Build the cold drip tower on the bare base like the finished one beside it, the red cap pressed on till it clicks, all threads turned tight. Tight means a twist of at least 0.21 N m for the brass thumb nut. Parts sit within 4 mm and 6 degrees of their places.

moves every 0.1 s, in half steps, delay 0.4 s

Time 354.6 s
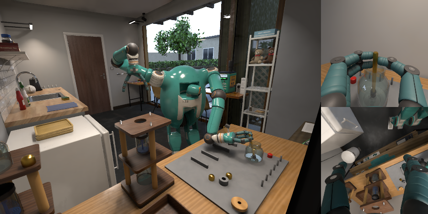C516 R460539495500600499597500523126t500425646i512574647m488574647e419496557 L619602438581473448445497416004t500513629i512491630m488491631e597561511

L514494489512500517500t500497499i500503499m500502499
L514498489514500517500m500502499
L514498489515500516500
L511498490513500515500t500499500i500501500m500502499
L507500494t500499500i500501500
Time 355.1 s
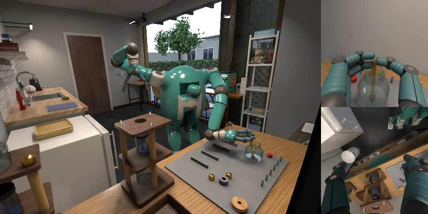C516 R460539495500600499597500523126t500425646i512574647m488574647e419496557 L621601437583484446445499416000t500510627i512493629m488493630e600554508

L503500499501500503500t500499500i500501500
Lt500499500i500501500m500501500
Lt500499500i500501500m500501500
Lt500499500i500501500
Lt500499500i500501500m500501500
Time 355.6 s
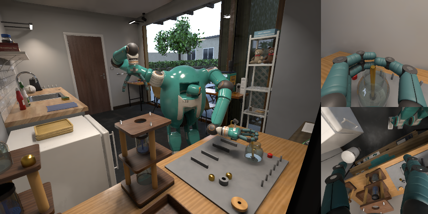C516 R460539495500600499597500523126t500425646i512574647m488574647e419496557 L624601435584499445445501416000t500508627i512495629m488496629e606545506

Lt500499500i500501500
L500500500m500501500
Lt500499500i500501500m500502500
Lt500498500
hold
Lt500500501m500500501
Li500501500
Lm500501500
hold
Lt500497498i500502499m500503498
Lt500499499i500501500m500501499
L500496500
L500482500t500504501i500496501m500495501
L500464500t500510502i500489501m500489501
L497448501t500512501i500487500m500490499
L493440506t500510500i500488500m500488500
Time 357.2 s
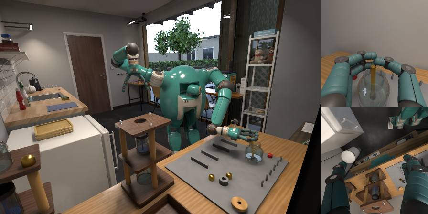C516 R460539495500600499597500523126t500425646i512574647m488574647e419496557 L624601435584499445445501416000t500507628i512497630m488497630e606545506

L481444513
L471454520
L475468517
L482478511
L491490505
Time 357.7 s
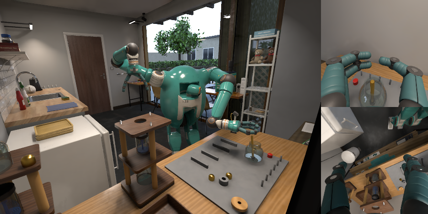C516 R460539495500600499597500523126t500425646i512574647m488574647e419496557 L623589436584499445445500416017t500519630i512484630m488485630e608535505

hold
L500500500
hold
Lt500501501i500499501m500499501
Lt500512508i500487508m500487508
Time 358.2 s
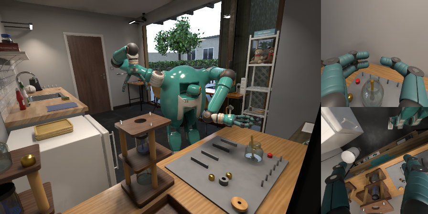C516 R460539495500600499597500523126t500425646i512574647m488574647e419496557 L617582439584499445445500416022t500520629i512481631m488481631e607528504

Lt500540512i500459513m500459513
Lt500561504i500434505m500434505
Lt500568488i500436493m500436493
Li500453484m500453484
hold
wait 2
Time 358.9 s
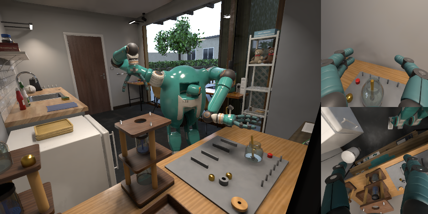C516 R460539495500600499597500523126t500425646i512574647m488574647e419496557 L617582439584499445445500416118t500567641i512432644m488432644e607528504

L516492514505500509500t500495504i500506503m500506503
L533482533509498518500t500488510i500513508m500513508
L551470548514496526500t500488510i500513508m500513508
L562466562519496535500t500489509i500512508m500512508
L568462567520496538500t500489508i500512508m500512509
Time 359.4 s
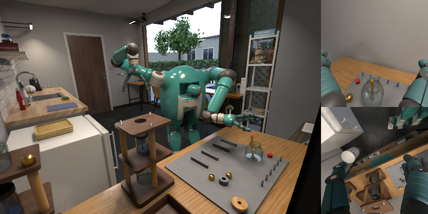C516 R460539495500600499597500523126t500425646i512574647m488574647e419496557 L618582439584500445445501416126t500601626i512398629m488399629e607528504

L571462570522496539500t500489508i500512508m500511508
L570462568522496539500t500489507i500512507m500513507
L570460568520496538500t500489505i500512505m500515504
L565464563519496535500t500489502i500512502m500515502
L560468556518496533500i500512501m500512500e583464598
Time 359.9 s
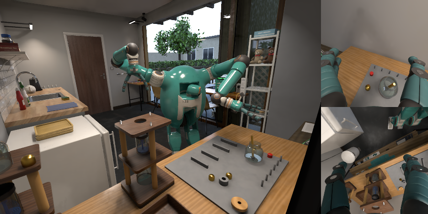C516 R460539495500600499597500523126t500425646i512574647m488574647e419496557 L633574455580533450448498415126t500585640i512417641m488417642e630507511

L546476543515496525500i500511500m500511500
L530484530510498516500t500497500i500511500m500511500
L514494513t500490500i500511500m500511500
L505498503501498503500t500490500i500511500m500511500
Lt500490500i500511500m500511500
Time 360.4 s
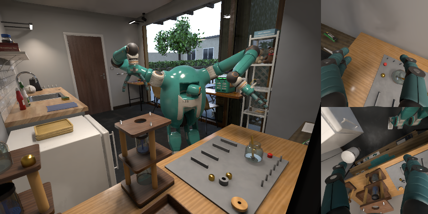C516 R460539495500600499597500523126t500425646i512574647m488574647e419496557 L650565473565566461452496413115t500569646i512436647m488438647e660492537

Lt500491500i500510500m500504500
Lt500491500i500504500m500504500
Lt500491500i500504500
Lt500491500
Lt500497500i500506499m500506499
